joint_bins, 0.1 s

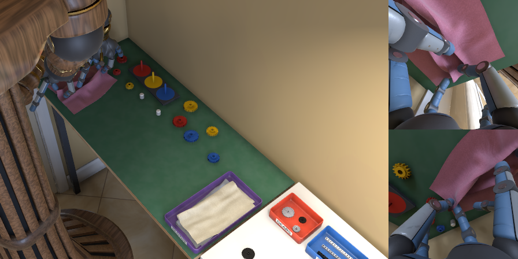R joints -64 39 56 53 -25 -75 -66, 607 219 822, 1 13 -99, 7 99 13, 0, tips 0 -10 180, 126 0 173, 0 10 182, -116 0 177. L joints 57 -22 -39 108 -20 -87 67, 426 280 806, 1 13 -99, -6 -99 -13, 35, tips 0 28 179, 143 0 160, 0 -27 179, -144 0 159. Torso joints 576. Base. Camera -559 -953 2297, 56 34 -75, 55 -84 3

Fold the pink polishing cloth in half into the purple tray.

128 128 128 127 128 129 128 2 128 119 131 133 128 124 128 138 131 122 128 124 128 128 128 128 127 128 129 46 128 128 128 128 128 128 128 128 128 128 128 127 128 128 128 128
